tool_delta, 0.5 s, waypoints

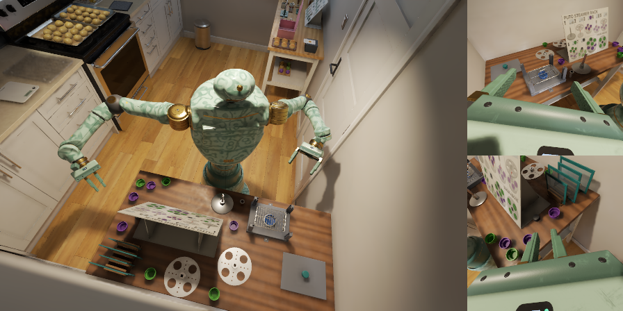R -561 983 448, 54 65 -54, -70 0 -71, 24. L 404 905 556, -57 34 -75, -70 27 66, 110. Base. Camera 1164, 6 83 56, 100 -7 0

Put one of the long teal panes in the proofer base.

R499500500 L500500500 B462414645
